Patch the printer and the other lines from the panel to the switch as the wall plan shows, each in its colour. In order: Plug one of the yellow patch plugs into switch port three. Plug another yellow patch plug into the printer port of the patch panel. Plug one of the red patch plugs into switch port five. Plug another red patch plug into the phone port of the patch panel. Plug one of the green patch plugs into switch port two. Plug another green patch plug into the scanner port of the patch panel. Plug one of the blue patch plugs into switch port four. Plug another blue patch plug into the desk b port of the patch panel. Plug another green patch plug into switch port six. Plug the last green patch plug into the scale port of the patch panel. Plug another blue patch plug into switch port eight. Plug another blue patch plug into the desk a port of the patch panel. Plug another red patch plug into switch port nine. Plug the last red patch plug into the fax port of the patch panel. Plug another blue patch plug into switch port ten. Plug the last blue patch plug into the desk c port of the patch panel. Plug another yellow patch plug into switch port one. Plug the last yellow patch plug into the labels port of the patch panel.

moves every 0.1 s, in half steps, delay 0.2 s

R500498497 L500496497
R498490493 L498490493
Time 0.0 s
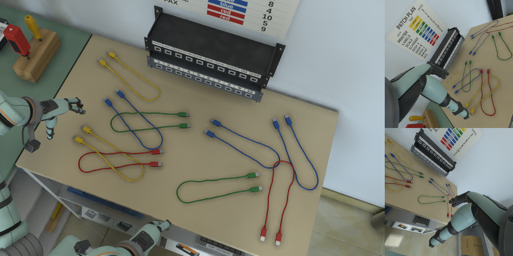C565 R483716280500600500567500574081t513490603i518589604m503590605e514711219 L429716351500600500433500426081t513510603i518411604m503410605e368730335

R496476492501500498500e493478489 L495474491501500498500e490476490
R493460489e489454475 L493458489e481454482
R492448488503500500500e484440469 L493446486e483444483
R496444492e480440471 L495442491503500500500e493442484
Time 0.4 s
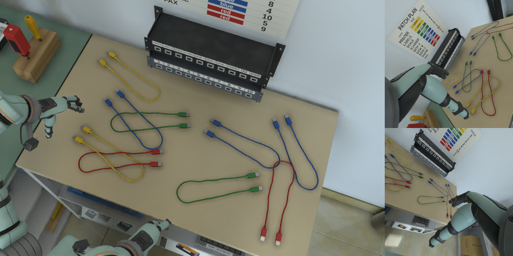C565 R483713280500600500567500574081t513490603i518589604m503590605e512709217 L428712351501600500433500426081t513510603i518411604m503410605e367728333

R503448497e481444476 L500448497e496446486
R504458501e488450483 L504458501e495452491
R504460501e491452485 L504458501e495452491
R501460498e490452487 L501460498e494454492
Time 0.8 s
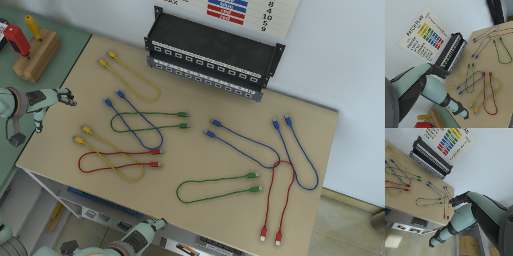C565 R482702278501600501567499574081t513490603i518589604m503590605e507695210 L427702349501600501433502426081t513510603i518411604m503410605e364714329

R501458496e490454487 L498460496e494456492
R501462498e493456489 L500462497500500500500e495458493
R503464500e492456491 L504462498e498456493
R506464502500500500500e492456491 L506464502e499458494
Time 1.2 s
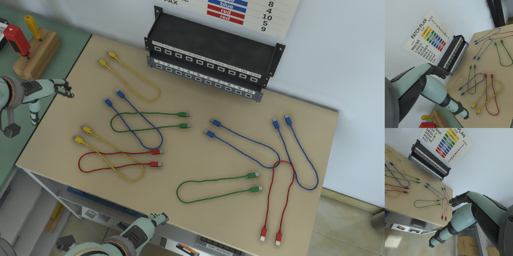C565 R482692279500600501567499574081t513490603i518589604m503590605e504683206 L427692350501600501433501426081t513510603i518411604m503410605e362704326

R506472502e496458492 L506472502e497464497
R504486501499500502500e501470496 L504486501499500502500e494476501
R503496500e501490498 L502498501
R503500500
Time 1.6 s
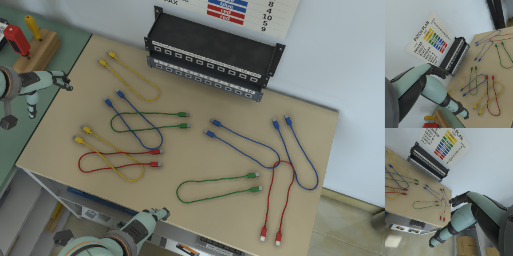C565 R483686280500600500567500574081t513490603i518589604m503590605e502673203 L428686351500600501433501426081t513510603i518411604m503410605e361694325

L501496498
hold
hold
B503499503
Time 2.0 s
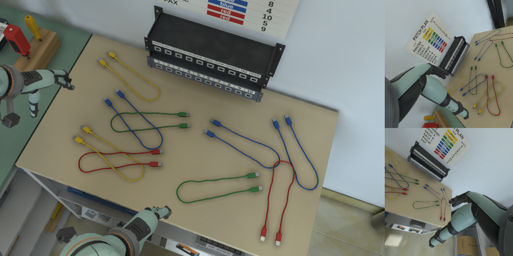C565 R484687281499600499567501574081t513490603i518589604m503590605e502672203 L429687352500600500433500426081t513510603i518411604m503410605e361694325

B511497510
B521493520
B532490530
B543488539
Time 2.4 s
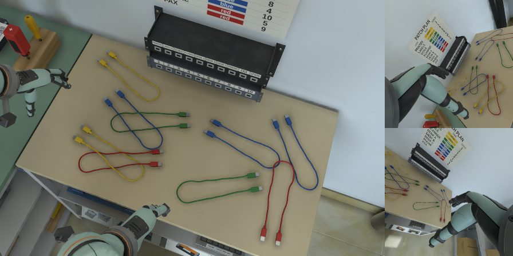C565 R483686283500600500565500576081t513490603i518589604m503590605e504672206 L427686352500600500435500424081t513510603i518411604m503410605e361694326

B550486546
B555484551
B558484553
B559484554
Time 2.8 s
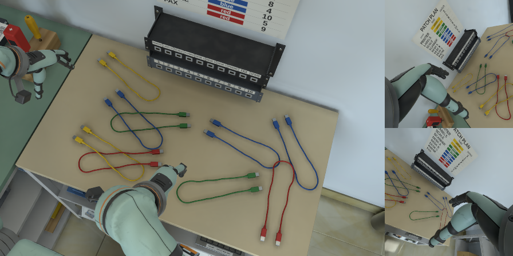C565 R493687304500600500555501583081t513490603i518589604m503590605e520672227 L428687366500600500445500417081t513510603i518411604m503410605e364694330

B556485552
B552486548
B545487541
B536490533
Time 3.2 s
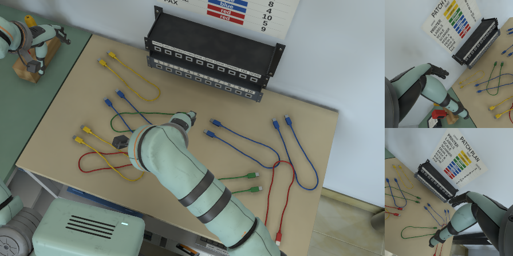C565 R498687329500600500543501591081t513490603i518589604m503590605e538672260 L425686380500600500457500410081t513510603i518411604m503410605e367694336

B525493524
B514495513
hold
hold
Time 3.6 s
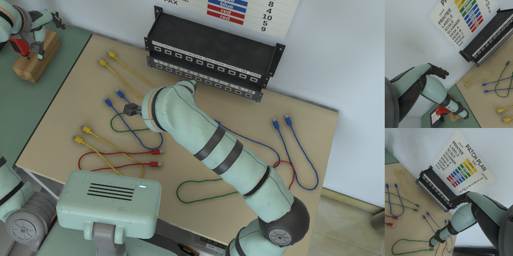C565 R500687348500600499532501595081t513490603i518589604m503590605e546672282 L421687391500600500468500405081t513510603i518411604m503410605e368694340

hold
hold
hold
hold
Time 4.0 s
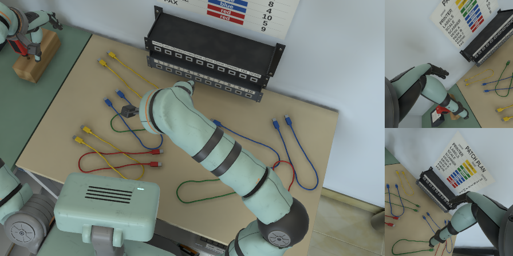C565 R499686347500600500532500595081t513490603i518589604m503590605e547672284 L421686390500600500468500405081t513510603i518411604m503410605e369694340

hold
hold
R501496493
Li499500500m500504500
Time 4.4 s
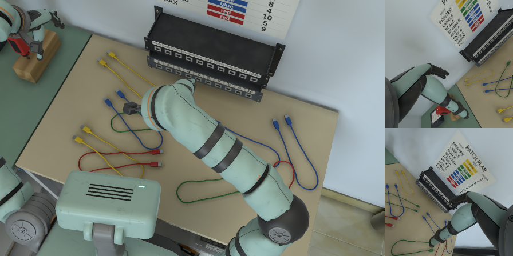C565 R499686348500600499532501595081t513490603i518589604m503590605e547672284 L421686391500600500468500405081t513510603i518411604m503410605e369694340

L503498500i498500500m500524497
Li496500500m501545480
Li496500500m501546466
Lm501529462
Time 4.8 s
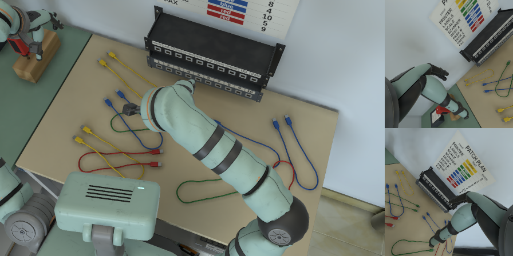C565 R499686348500600500532500595081t513490603i518589604m503590605e547672284 L421686391500600500468500405080t513510603i517411604m504425604e369694340

Lm500511478
hold
Lm501500495
R501498498
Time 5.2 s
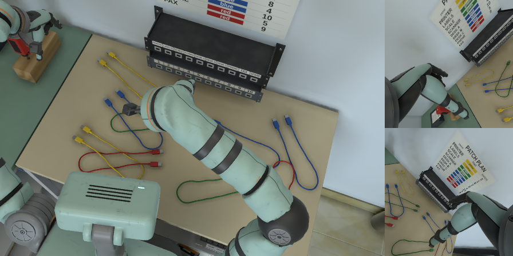C565 R499686348500600500532500595081t513490603i518589604m503590605e547672284 L421686391500600500468500405060t513511603i513412604m505463566e369694340

Ri499500500m500496500
Ri498500500m500476497
Ri496500500m501455480
Ri496500500m501454466
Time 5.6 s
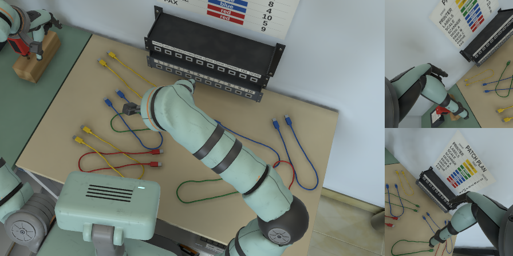C565 R499686348500600500532500595081t513490603i518589604m503589605e547672284 L421686391500600500468500405061t513511603i513412604m506463562e369694340

Rm501471462
hold
hold
Rm500499496
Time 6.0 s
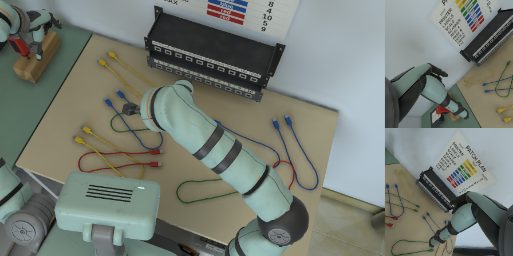C565 R499686348500600500532500595061t513490603i513588604m505538570e547672284 L421686391500600500468500405061t513511603i513412604m506463562e369694340

Rm500500498
R501498496499500502500
R498502499498498506500
R494510501497496513500e512508507
R490516500495494522500e518512507
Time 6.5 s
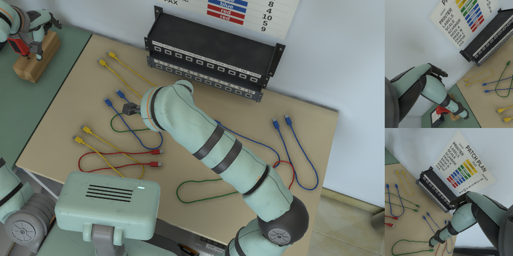C565 R499686348499600499532501595060t513489603i513588604m505537562e547672284 L421686391500600500468500405061t513511603i513412604m506463562e369694340

R484518500491492529500e524516509
R477520499489492538500e528520513
R471520497487492547500e535524511
R465514492484494557500e539530512
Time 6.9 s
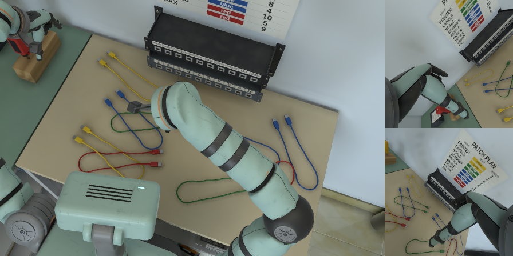C565 R496690348484599494527510596060t513489603i513588604m505537562e551674285 L421686391500600500468500405061t513511603i513412604m506463562e369694340

R463504488478498567500e545534511
R462492487472502578500e548538508
R466474488467506587500e550544505
R476456491461514595500e554550503
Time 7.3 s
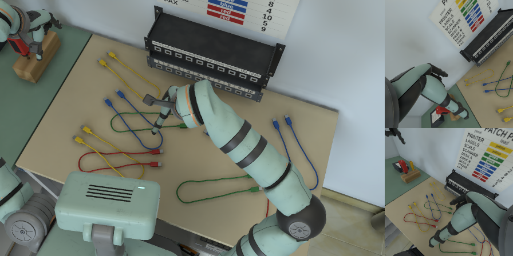C565 R487693347446582481515531594060t513489603i513588604m505537562e559680287 L421686391500600500468500405061t513511603i513412604m506463562e369694340

R493438499453520601500e554550498
R515424513443526606500e552552494
R544418528434532609500e552554491
R573424547425534609500e550554484
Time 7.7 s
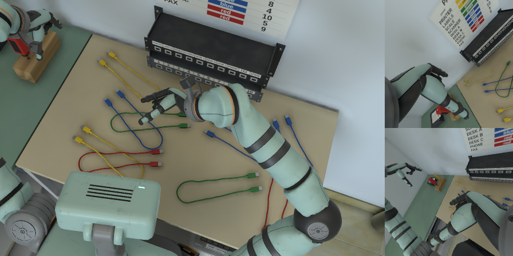C565 R480685345409531473495556582060t513489603i513588604m505537562e570689287 L421686391500600500468500405061t513511603i513412604m506463562e369694340

R603442564418538611500e546554479
R627470576412540609500e543554476
R643506582409540607500e539550472
R651544578407540603500
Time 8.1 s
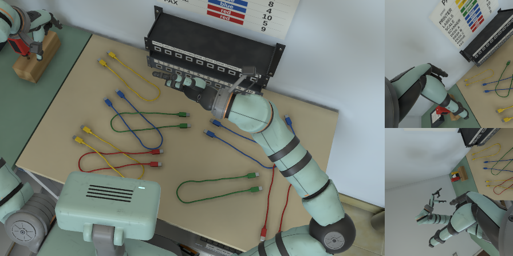C565 R495664357422438512450572548060t513489603i513588604m505537562e581701283 L421686391500600500468500405061t513511603i513412604m506463562e369694340

R653580566407540597500
R642608548409542591500
R625630528411542585500e521532463
R604644503415540578500e517530467
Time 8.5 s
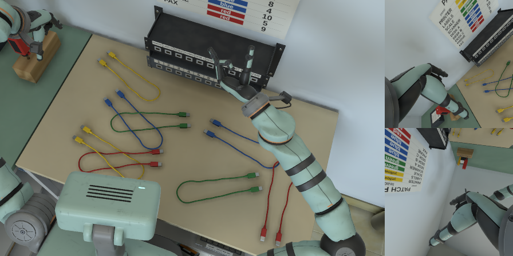C565 R530673377492436576413543526060t513489603i513588604m505537562e588710275 L421686391500600500468500405061t513511603i513412604m506463562e369694340

R582648482419536570500e514524465
R563640464426534561500e508516468
R545626452432532550500e505512475
R529608446440528544500e505512478
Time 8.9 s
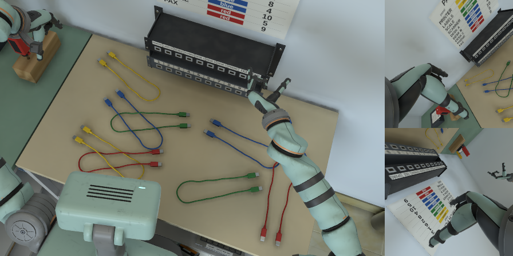C565 R556707380538504592408507538060t513489603i513588604m505537562e592716266 L421686391500600500468500405061t513511603i513412604m506463562e369694340

R519590446447524536500
R511570449456520528500
R506550458467514522500
R503534468476510514500
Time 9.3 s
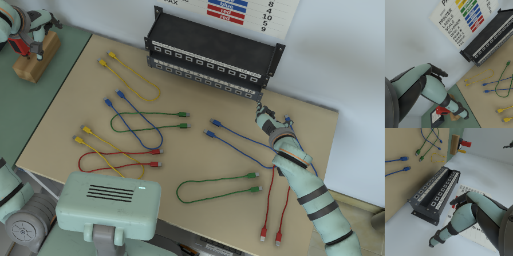C565 R563732369546552572416498555060t513489603i513588604m505537562e593719260 L421686391500600500468500405061t513511603i513412604m506463562e369694340

R501518480485506509500
R499504492
hold
hold
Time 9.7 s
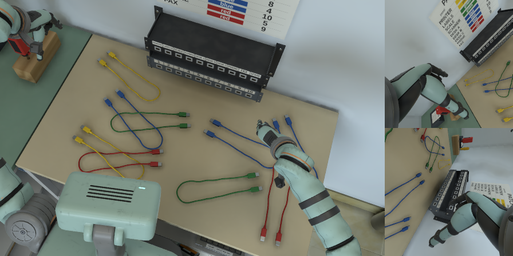C565 R565744360542574552423500563060t513489603i513588604m505537562e593718257 L421686391500600500468500405061t513511603i513412604m506463562e369694340

hold
hold
R500496497
R498494496
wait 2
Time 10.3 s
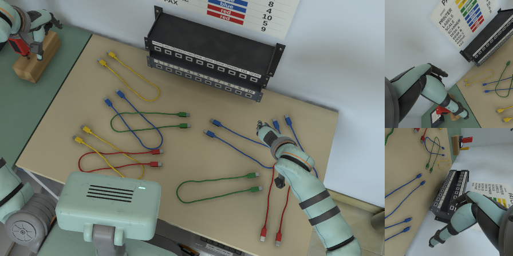C565 R565744360542574552423500563060t513489603i513588604m505537562e593718257 L421686391500600500468500405061t513511603i513412604m506463562e369694340

L497512497502504507500t500499501i500502501
L497530503506508515500t500493501i500507501
L502552520509510520500t500489501i500512501
L505574538511512525500t500488501i500512500
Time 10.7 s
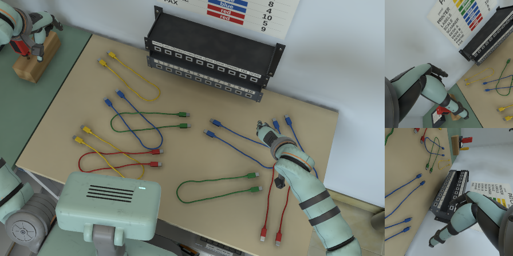C565 R565743360542574552423500563060t513489603i513588604m505537562e593718257 L421689391496600501466500406060t513510603i513413605m506463562e368694340

L506588552511514525500i500511500
L508592559509514523500t500493499i500511500
L510594560511512522500t500496498i500512500
L510594560510510519500t500492499i500511500
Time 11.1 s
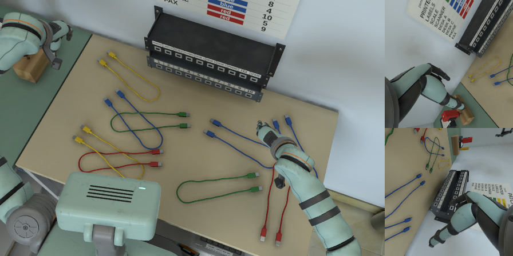C565 R565743360542574552423500563060t513489603i513588604m505537562e593718257 L422706401478597510457500410039t513497606i513428605m506463562e366701344

L509592562512510517500t500490500i500505500
L510592563512510517500t500489500i500505500
L510594563510510516500t500489500
L510596563511510515500t500495499i500510498
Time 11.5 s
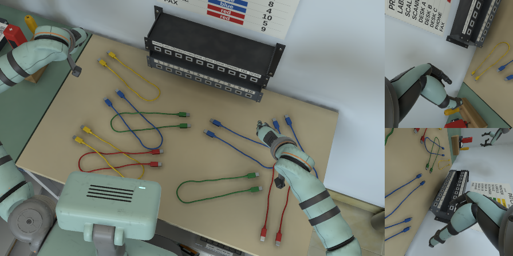C565 R565743360542574552423500563060t513489603i513588604m505537562e593718257 L424727416465591520450499413025t513488604i513439606m506463562e367709350

L510596560511508515500t499500500i500501500e520536529
L508596559513508516500t500498500
L510596557514510514500t501491498i501507498m500500499
L511598556514510514500t500499500i499499500m499500500
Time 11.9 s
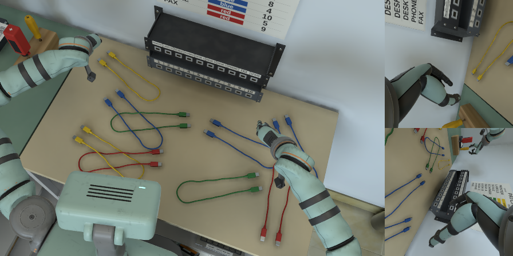C565 R565743360542574552423500563060t513489603i513588604m505537562e593718257 L426749430455585529444499417016t513482604i513445605m506463562e370717356

L509600555514510517500t500499500
L508602550514512517500m500500501
L508602543514510514500e531556523
L506596534514508511500e530554520
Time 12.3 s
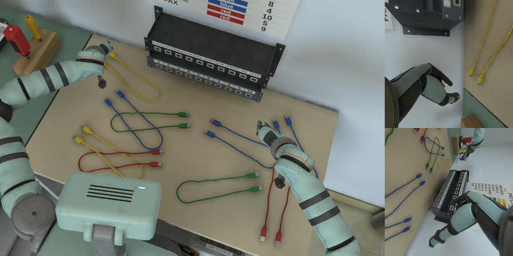C565 R565743360542574552423500563060t513489603i513588604m505537562e593718257 L428772443448575540438499421013t513479604i513444605m505463562e376728363

L502574523509506508500i500499500e525542513
L503548513505504504500
L500522503504502501500
L498506499
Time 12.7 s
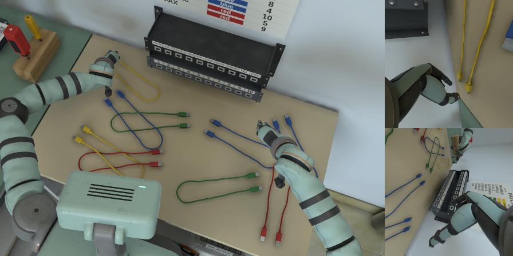C565 R565743360542574552423500563060t513489603i513588604m505537562e593718257 L429790450444568548434499425013t513479604i512443605m506463563e382739367

hold
hold
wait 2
L500494497
L498492496
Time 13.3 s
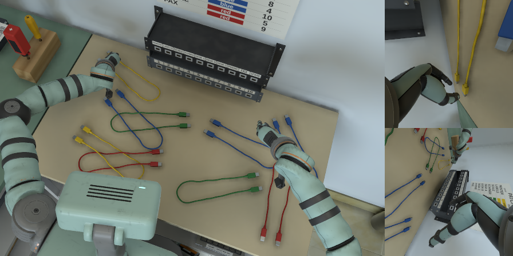C565 R565743360542574552423500563060t513489603i513588604m505537562e593718257 L429793451445567550433500425014t513479604i513442605m506463563e383741367

hold
hold
hold
L495510503
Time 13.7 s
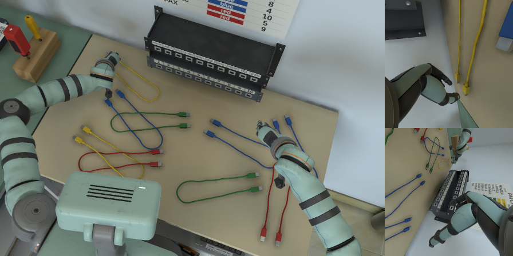C565 R565743360542574552423500563060t513489603i513588604m505537562e593718257 L429792451445567550433500425014t513479604i513442605m506463563e382740367

L490524510500498500500
L488528511
L490528510500498500500t500498500i500502500
L492524506t499496500i500505500
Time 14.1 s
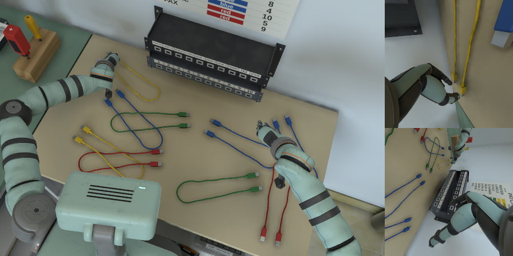C565 R565743360542574552423500563060t513489603i513588604m505537562e593718257 L428796453444567549434500425014t513479604i513442605m506463563e383742368

L496516502
L498506496t500497500i501505500
Lt500497500i500505500
Lt500497500i500505500
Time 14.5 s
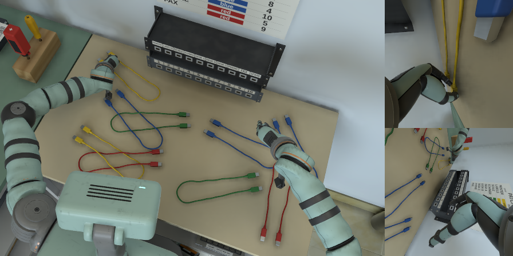C565 R565743360542574552423500563060t513489603i513588604m505537562e593718257 L427801454444567548435500424009t512476604i513446605m506463563e384745368

L500494497t500497500i500503500
L500480484i501504498m500500499
L503460468500502500500t501493498i501508497m500500497
L512440451500510500500t501489496i502512495
